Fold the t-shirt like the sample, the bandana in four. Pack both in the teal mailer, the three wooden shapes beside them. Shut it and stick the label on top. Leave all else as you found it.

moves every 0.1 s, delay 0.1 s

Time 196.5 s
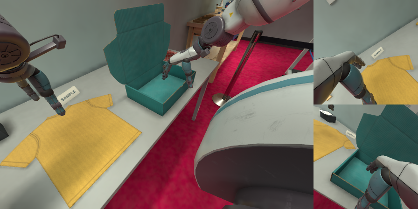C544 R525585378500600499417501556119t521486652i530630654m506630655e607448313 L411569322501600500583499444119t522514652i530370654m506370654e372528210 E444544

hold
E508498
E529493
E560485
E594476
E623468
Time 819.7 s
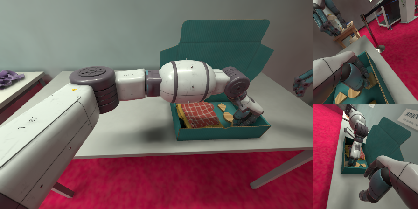C542 R649571342500600500414500551050t521523653i530593655m506593654e674532221 L596612338502600500400502492004t522454653i530430655m506430654e456552323 E495542

hold
hold
hold
L499501500
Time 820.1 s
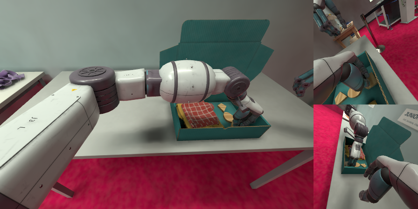C542 R649571342500600500414500551050t521523653i530593655m506593654e674532221 L596612338502600500400502492004t521454653i530430655m506430654e456552323 E495542

hold
L501502499
L502502498
L503503497
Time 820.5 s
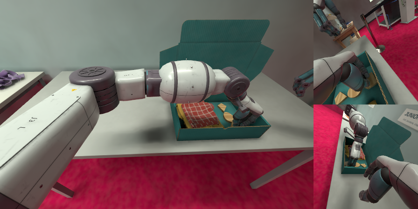C542 R649571342500600500414500551050t521523653i530593655m506593654e674532222 L596612338502600500400502492004t521454653i530430655m506430654e456552323 E495542

L503503497
L503503497m500498501
L502502497
L502502498
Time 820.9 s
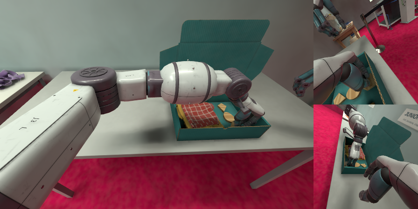C542 R649571342500600500414500551050t521523653i530593655m506593654e674532222 L597613337502600500400502492003t521454653i530430655m506431654e457552323 E495542

Lm500496502
hold
hold
Lm500496502
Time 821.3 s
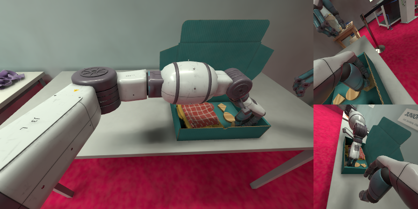C542 R649571342500600500414500551050t521523653i530593655m506593654e674532222 L597613337502600500400502492003t521454653i530430655m506431654e457552323 E495542

L502502500
L503502499m499496502
L503501499
L503501499m499496502
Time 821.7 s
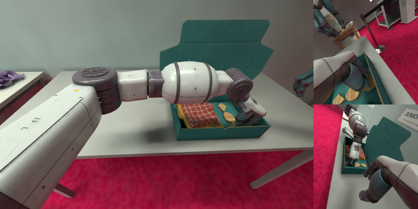C542 R649571342500600500414500551050t521523653i530593655m506593654e674532222 L598613336502600500400502492004t521454653i530430655m506430654e458552323 E495542

L503501499m500496502
L503502499
L503501499
L503501499m500498501
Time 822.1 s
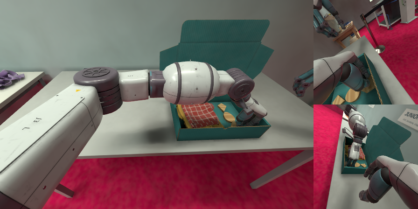C542 R649571342500600500414500551050t521523653i530593655m506593654e674532222 L599612336502600500400502492005t521454653i530430655m506428655e459552323 E495542

L504501499
Lm500499500
Lm500500499
L500501500m500501499
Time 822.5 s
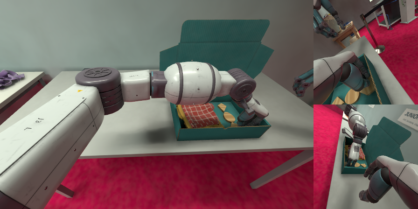C542 R649571342500600500414500551050t521523653i530593655m506593654e674532221 L600613336502600500400502492005t521454653i530430655m506427655e460552323 E495542

hold
Lm500501500
hold
Lm500501500
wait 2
L499489500i500499500
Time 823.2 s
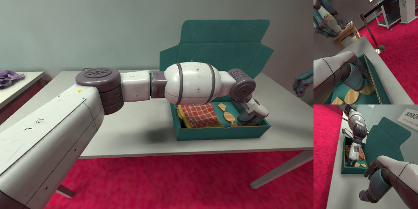C542 R649571342500600500414500551050t521523653i530593655m506593654e674532221 L600613336502600500400502492004t521454653i530430655m506429655e460553322 E495542

L498475500t500502500i500498500m500499500
L494460501500499500500m500498500e494476503
L488453502500497501500m500499500e489470503
L479452505500494501500t500504500i500496500m500496500e481468503
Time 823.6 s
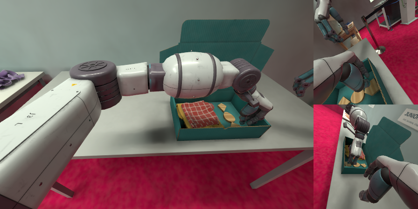C542 R649571342500600500414500551050t521523653i530593655m506593654e674532221 L597599337501600500400501490008t521456653i530428655m506428655e457544323 E495542

L472457505500492501500t500501500i500499500m500499500e475471502
L465465507498489500500t500504500i500496500m500496500e467477501
L461471507495486499500t500501500i500499500m500499500e461483499
L457477508493484498500t500504500i500496500m500496500e455488497
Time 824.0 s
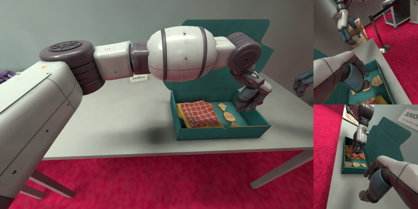C542 R649571342500600500414500551050t521523653i530593655m506593654e674532221 L583583339502600498403501475014t521459653i530425655m506425655e443534324 E495542

L454479508493484497500t500501500i500499500m500499500e453490495
L450482507493484497500t500504500i500496500m500496500e450493493
L448483507494483497500t500501500i500499500m500499500e449492490
L448485507494483498500t500504500i500496500m500496500e450495488
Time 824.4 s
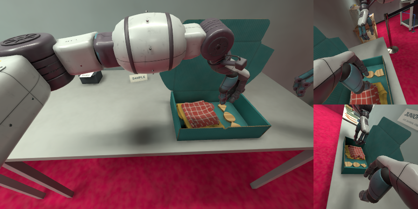C542 R649571342500600500414500551050t521523653i530593655m506593654e674532221 L564575342508599490412502452020t521462653i530422655m506422655e422530321 E495542

L448486506493484498500t500501500i500499500m500499500e449495485
L448490506493485496500t500504500i500496500m500496500e450501483
L449489507493485494500t500501500i500499500m500499500e449504480
L448491507493486493500t500504500i500496500m500496500e449506477
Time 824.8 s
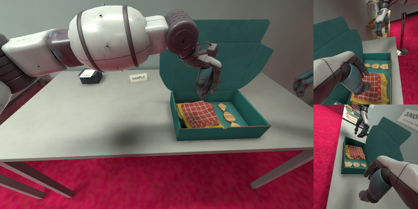C542 R649571342500600500414500551050t521523653i530593655m506593654e674532221 L543570344517597484425502434026t521465653i530419655m505419655e400531314 E495542

L448491507493486492500t500501500i500499500m500499500
L448492506493486492500t500504500i500496500m500496500
L448492506493486491500t501501500i500499500m500499500e451511468
L448493506493486491500t501504500i500496500m500497500e452509465
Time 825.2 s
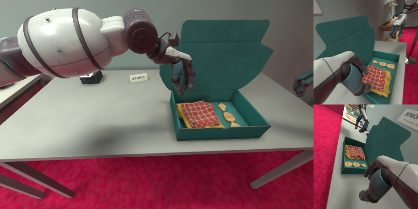C542 R649571342500600500414500551050t521523653i530593655m506593654e674532221 L522566347533592480441503419032t521468653i530416655m505415655e379535302 E495542

L447494506493486491500t500501500i500499500m500499500e454510463
L447496505493487491500t500504500i500497500m500497500e457510461
L449498505493487492500t500501500i500499500m500499500e459509460
L459498504495489493500t500503500i500498500m500498500e470505467
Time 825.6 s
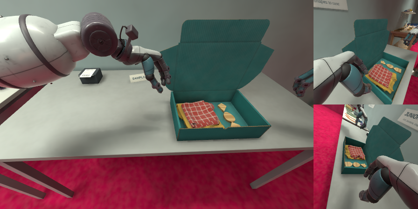C542 R649571342500600500414500551050t521523653i530593655m506593654e674532221 L503564349547586479456502410036t521470653i530414655m505414655e365538290 E495542

L471499503496493495500
L486500501498497498500
L495501501
hold
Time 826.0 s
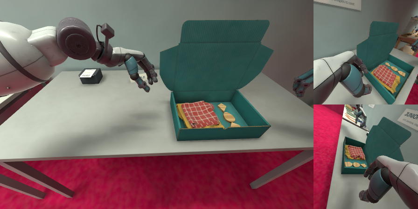C542 R649571342500600500414500551050t521523653i530593655m506593654e674532221 L493564350554582480465501406039t521472653i530412655m505412655e355540279 E495542

hold
hold
R499500500
L499500500 B500499500
R498500501 L498500501 B499498500
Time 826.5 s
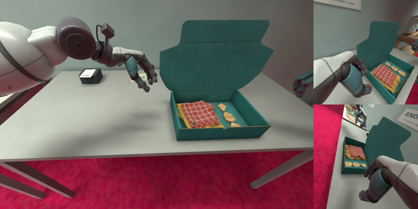C542 R649571342500600500414500551050t521523653i530593655m506593654e674532222 L493564350553582480465500407039t521472653i530412655m505412655e355540279 E495542

R498500501 L498500501 B499497500
R497500501 L498500501 B498497500
R496500502 L496500501 B498496500
R495500502 L495500502 B497496500
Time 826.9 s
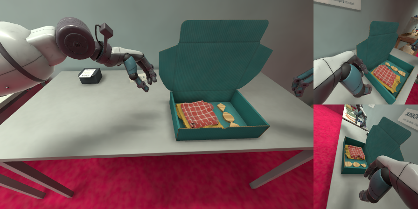C542 R648571342500600500414500551050t521523653i530593655m506593654e674532222 L492564350553582480464500407039t521472653i530412655m505412655e355541278 E495542

R494500502 L494499503 B497495500
R494500502 L494500503 B497494500
R493500503 L493500503 B497493500
R493500504 L493500503 B497493500
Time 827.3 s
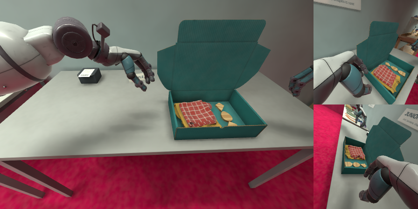C542 R645571343500600500414500551050t521523653i530593655m506593654e674533223 L489564351553582480464500407039t521472653i530412655m505412655e354541277 E495542

R492500504 L492500503 B496493500
R491500503 L491500503 B496492500
R490500503 L490500503 B495491500
R490500504 L490500504 B495490500
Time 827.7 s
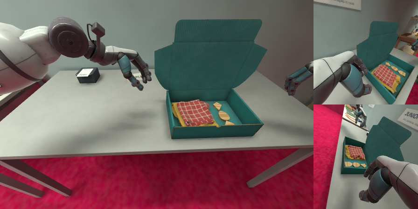C542 R642571345500600500414500551050t521523653i530593655m506593654e674533225 L486564352554582480465501407039t521472653i530412655m505412655e353541275 E495542

R490500505 L490501505 B495490500
R489500505 L489500505 B495489499
R488500505 L488500505 B494489499
R488500505 L487500505 B494488500
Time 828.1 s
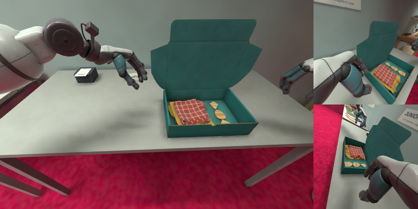C542 R637571347500600500414500551050t521523653i530593655m506593654e674534227 L481564354553582480464500407039t521472653i530412655m505412655e351542273 E495542

R488500505 L487500504 B494488500
R487500505 L487500505500499500500e495497493 B494487500
R486501506 L487500506 B493487500
R485500506 L485499506 B493486500
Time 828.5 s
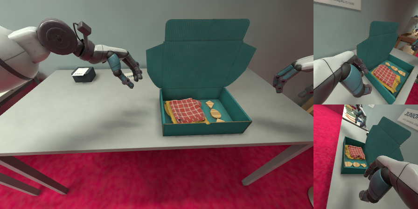C542 R632571349500600500414500551050t521523653i530593655m506593654e674535230 L476564356554582480465500406039t521472653i530412655m505412655e350541270 E495542

R485500506 L485500505 B493486500
R485500506 L485500506 B493486500
R485501507 L485500507 B493486500
R484500507 L484500507 B492485500
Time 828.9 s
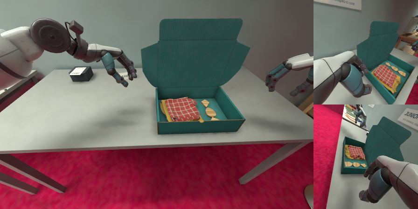C542 R626571351500600500414500551050t521523653i530593655m506593654e672536233 L470564359554582480465500406039t521472653i530412655m505412655e348542269 E495542

R484500506 L484500506 B492484500
R484500506 L484500506 B492484499
R484500507 L484500506 B492484499
R484500508 L483501507 B492484500
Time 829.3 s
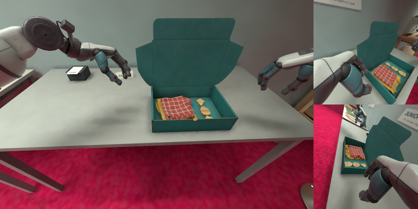C542 R619571354500600500414500551050t521523653i530593655m506593654e672538238 L463564362554582480465500406039t521472653i530412655m505412655e347543266 E495542

R483500507 L483500507e497498495 B492484500
R482500507 L483499507e496497494 B492484500
R483500507 L483499506 B492484500
R483500507 L482500506 B492484500
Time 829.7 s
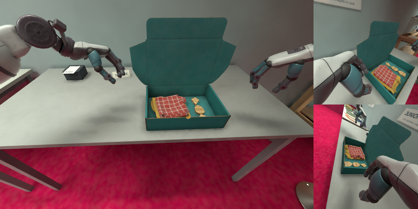C542 R612571357500600500414500551050t521523653i530593655m506593654e671540243 L456563364554582480465500406039t521472653i530412655m505412655e346543263 E495542

R483500507 L482500507 B491484500
R483500507 L483501507 B491483500
R483499506 L483500507 B492483500
R483500507e496500513 L483500507 B492483499
